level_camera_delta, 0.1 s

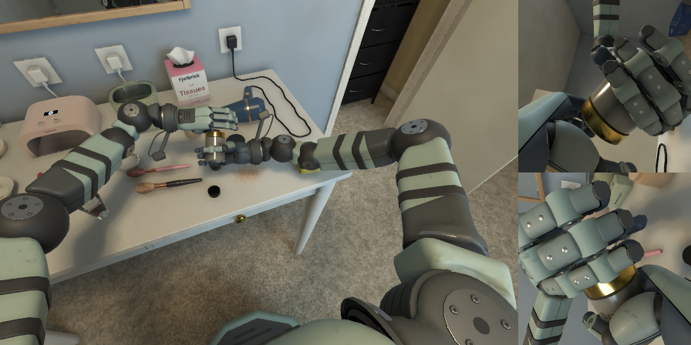R -132 405 367, -70 -48 -53, -70 59 40, 4, tips 18 29 101, 18 50 102, 4 41 102, -11 46 100. L -85 410 449, 64 65 41, -76 57 30, 52, tips 12 -7 105, 17 -72 105, 3 -72 105, -11 -72 102. Camera 541, 0 80 61, 100 0 0

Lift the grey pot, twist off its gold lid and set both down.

R500500500500500500496t502523491i499488497m499499500r500498499 L501507491494511505501t500500500i500500500m500500500r500500500
